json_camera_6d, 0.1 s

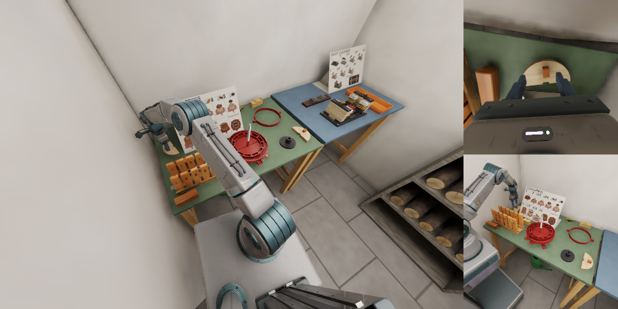R -388 -54 900, -5 55 83, -65 -65 40, 62. Base. Camera 764, 0 -60 -80
{"arm": {"position": [-0.388, -0.054, 0.900], "rotation": [-0.763, 0.518, -0.388, -0.645, -0.653, 0.397], "gripper": 0.062}, "base": [0.000, 0.000, 0.000]}

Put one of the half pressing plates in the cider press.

{"arm": {"position": [-0.389, -0.045, 0.912], "rotation": [-0.765, 0.514, -0.388, -0.642, -0.654, 0.400], "gripper": 0.062}, "base": [0.000, 0.000, 0.000]}
